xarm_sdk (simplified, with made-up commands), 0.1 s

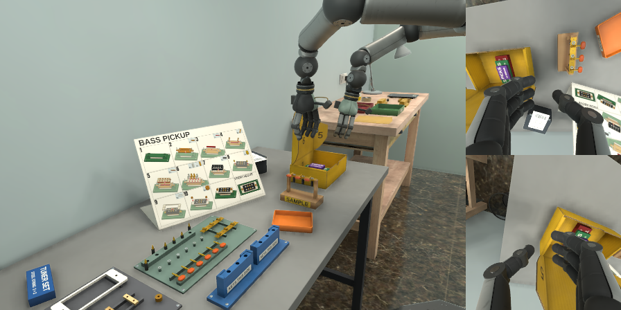R 550 -163 156, 18 12 -98, -44 90 3, 28, tips 0 -24 145, 23 21 146, 0 22 146, -23 22 147. L 575 167 224, 4 -7 -100, 17 98 -6, 29, tips 0 24 145, 23 -22 146, 0 -22 147, -23 -22 147. Base. Camera 112 1217 516, 57 -76 -31, -81 -59 -4
right.set_servo_cartesian([549.8, -162.6, 155.5, 178.3, 12.6, -154.0])
right.set_gripper_position(191)
right.move_thumb(0.0, -24.0, 144.7)
right.move_index(23.0, 21.4, 146.2)
right.move_middle(0.0, 22.1, 146.4)
right.move_ring(-23.0, 21.9, 146.7)
left.set_servo_cartesian([575.4, 166.8, 223.8, -176.3, 2.9, 170.2])
left.set_gripper_position(193)
left.move_thumb(0.0, 24.2, 144.7)
left.move_index(23.0, -21.8, 146.4)
left.move_middle(0.0, -22.2, 146.9)
left.move_ring(-23.0, -22.1, 146.9)
base.move(0.0, 0.0, 0.0)

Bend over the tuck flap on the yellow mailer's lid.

right.set_servo_cartesian([545.9, -154.8, 142.9, 176.7, 13.2, -159.6])
right.set_gripper_position(189)
right.move_thumb(0.0, -23.7, 145.0)
right.move_index(23.0, 21.6, 146.2)
right.move_middle(0.0, 22.4, 146.2)
right.move_ring(-23.0, 22.0, 146.7)
left.set_servo_cartesian([586.3, 168.8, 240.9, -177.3, -7.4, 194.1])
left.set_gripper_position(192)
left.move_thumb(0.0, 24.2, 144.8)
left.move_index(23.0, -21.2, 146.6)
left.move_middle(0.0, -22.5, 146.9)
left.move_ring(-23.0, -22.3, 146.9)
base.move(0.2, 0.0, 0.0)
